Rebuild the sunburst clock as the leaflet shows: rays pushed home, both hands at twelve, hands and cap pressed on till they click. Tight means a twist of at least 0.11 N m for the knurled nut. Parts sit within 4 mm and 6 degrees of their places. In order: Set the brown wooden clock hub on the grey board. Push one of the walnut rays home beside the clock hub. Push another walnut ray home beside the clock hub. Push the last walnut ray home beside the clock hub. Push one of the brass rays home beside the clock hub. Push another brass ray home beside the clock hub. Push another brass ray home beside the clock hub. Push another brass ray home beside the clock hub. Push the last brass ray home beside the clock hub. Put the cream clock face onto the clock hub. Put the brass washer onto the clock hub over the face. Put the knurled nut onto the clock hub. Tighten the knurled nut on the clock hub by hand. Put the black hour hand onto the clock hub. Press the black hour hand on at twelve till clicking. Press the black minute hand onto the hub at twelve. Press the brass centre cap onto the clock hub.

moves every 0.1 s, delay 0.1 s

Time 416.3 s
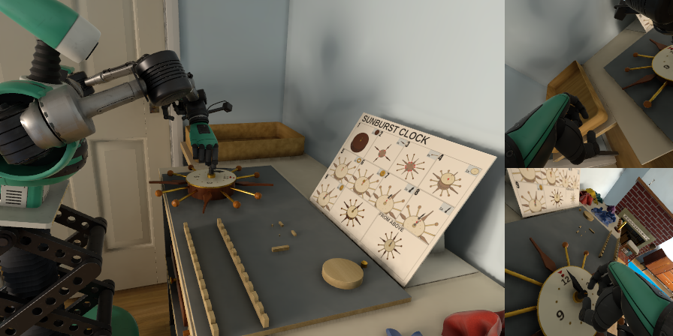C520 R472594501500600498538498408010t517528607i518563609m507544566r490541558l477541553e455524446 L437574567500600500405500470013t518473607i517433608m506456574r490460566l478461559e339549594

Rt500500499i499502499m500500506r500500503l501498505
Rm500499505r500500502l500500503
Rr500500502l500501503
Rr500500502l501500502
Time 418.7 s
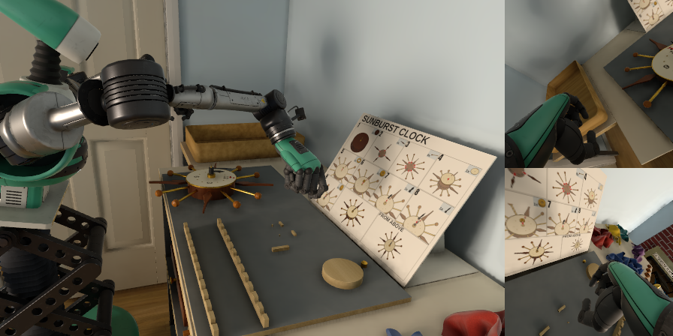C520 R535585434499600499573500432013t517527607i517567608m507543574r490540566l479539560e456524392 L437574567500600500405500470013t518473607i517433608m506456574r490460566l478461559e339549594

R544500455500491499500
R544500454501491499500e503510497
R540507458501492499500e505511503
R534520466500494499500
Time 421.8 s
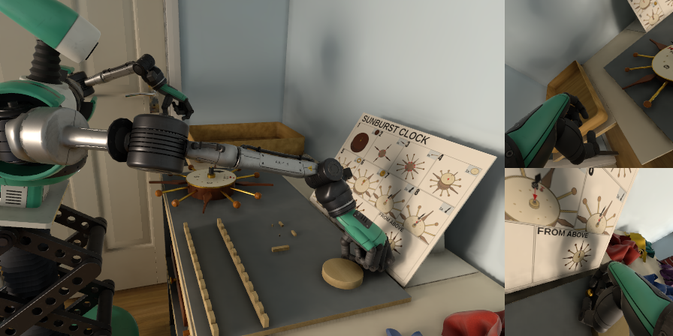C520 R563613409500600500584500446010t517529607i517565607m506543574r490540566l479539560e463546397 L437574567500600500405500470013t518473607i517433608m506456574r490460566l478461559e339549594

R500498499i500495500
Rt500502500i501494500
Ri501494500
Rt500501500i501494500
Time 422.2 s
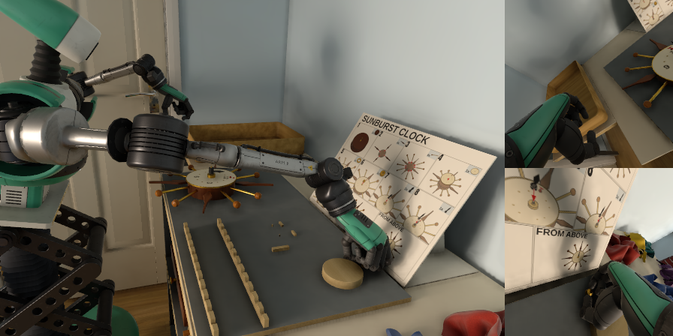C520 R563613409500600500584500446003t517534607i518560608m506543574r490540566l479539560e462546397 L437574567500600500405500470013t518473607i517433608m506456574r490460566l478461559e339549594

Rt500498499i500499499
Rt500502498i500498497m500501498r500500498l500500499
Rt501504497i501497497m501500497r500500497l501500497
R500499500t501504498
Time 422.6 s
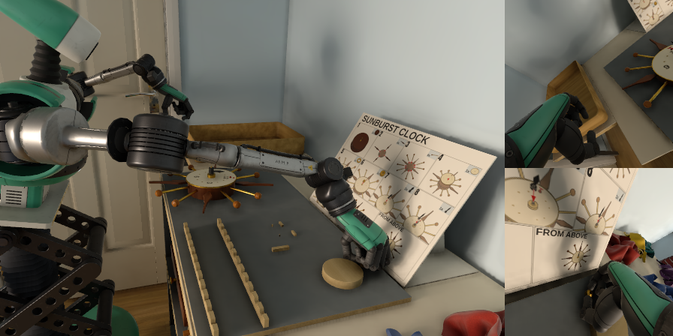C520 R563613409500600500584500446003t517533606i518558607m506543573r490540566l478539559e462546397 L437574567500600500405500470013t518473607i517433608m506456574r490460566l478461559e339549594

R500495500m500500497r500500497
R500491500t500502500m500500497r500500497l500500498e500492500
R500487500t500501500i500498500m500500497l500500498
R499485500m500500497r500501498
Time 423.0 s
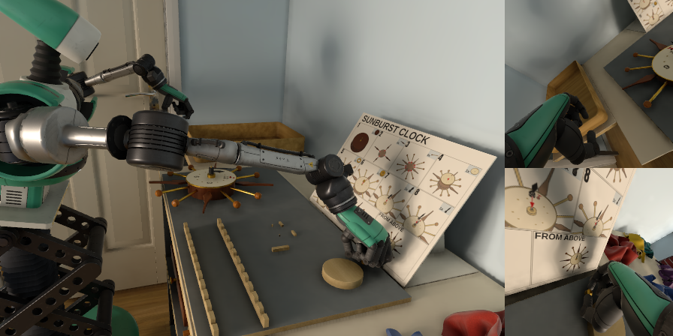C520 R564611409500600500584500446001t518534606i519558607m506543569r490540562l479539556e462545397 L437574567500600500405500470013t518473607i517433608m506456574r490460566l478461559e339549594

R500483500m500501498l500501499
R500485500m500501500
R500491500
hold
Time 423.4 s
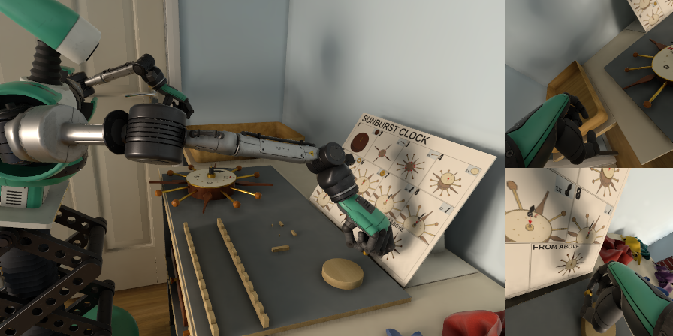C520 R564605409500600500584500446002t518534606i519558608m506544567r490541560l478540555e462542396 L437574567500600500405500470013t518473607i517433608m506456574r490460566l478461559e339549594

R500499500
hold
hold
R499490500
R499480500
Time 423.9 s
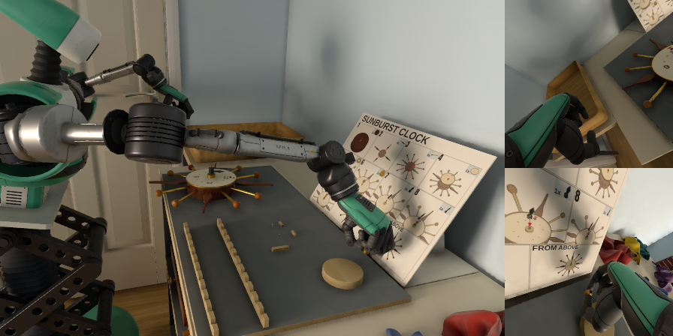C520 R563604409500600500584500446002t518534606i519558608m506544568r490541560l478540555e462541396 L437574567500600500405500470013t518473607i517433608m506456574r490460566l478461559e339549594

R498465501
R495457505
R483461518500495500500e489476485
R469474531500489500500e487478476
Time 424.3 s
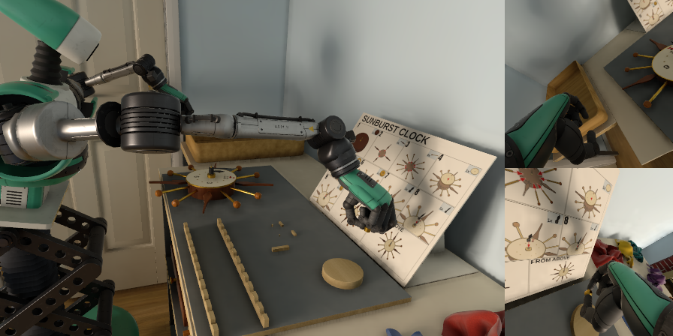C520 R562590410501600500585500447002t518534606i519558608m506544568r490541560l478540555e461536394 L437574567500600500405500470013t518473607i517433608m506456574r490460566l478461559e339549594

R459488540500486501500i500497498e485483473
R456496544500485501500i500496498m500500499r500501499e486489478
R455500546501485501500t500502499m500500498r500501498l500500499e488492482
R454501546501485501500i501496498l500501498e491494487
